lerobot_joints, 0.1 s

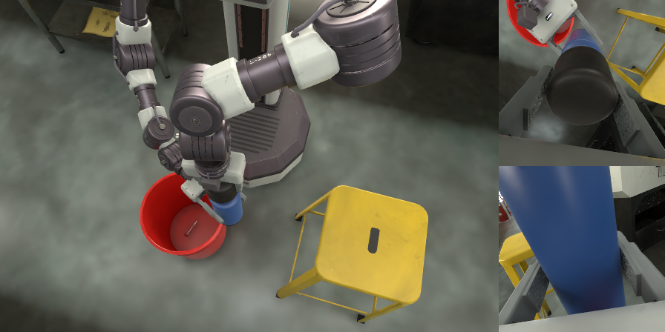R joints 21 12 -47 68 -18 22 -162, 539 116 710, 47 89 0, 89 -47 0, 73. L joints 111 16 -117 93 -69 20 171, 531 100 884, -1 1 -100, -9 100 1, 72. Torso joints 639. Camera 747 242 1604, -35 -12 -93, -28 96 -2
{"right_j1.pos": 21.1, "right_j2.pos": 12.0, "right_j3.pos": -47.3, "right_j4.pos": 68.4, "right_j5.pos": -18.3, "right_j6.pos": 21.9, "right_j7.pos": -162.5, "right_grip.pos": 71, "left_j1.pos": 111.1, "left_j2.pos": 15.7, "left_j3.pos": -116.8, "left_j4.pos": 92.8, "left_j5.pos": -68.7, "left_j6.pos": 19.7, "left_j7.pos": 171.1, "left_grip.pos": 69, "t1.pos": 639.4}

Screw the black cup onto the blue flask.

{"right_j1.pos": 21.1, "right_j2.pos": 12.0, "right_j3.pos": -47.3, "right_j4.pos": 68.5, "right_j5.pos": -18.2, "right_j6.pos": 21.9, "right_j7.pos": -162.5, "right_grip.pos": 61, "left_j1.pos": 110.5, "left_j2.pos": 15.7, "left_j3.pos": -116.9, "left_j4.pos": 92.9, "left_j5.pos": -68.4, "left_j6.pos": 18.9, "left_j7.pos": 171.3, "left_grip.pos": 61, "t1.pos": 639.5}
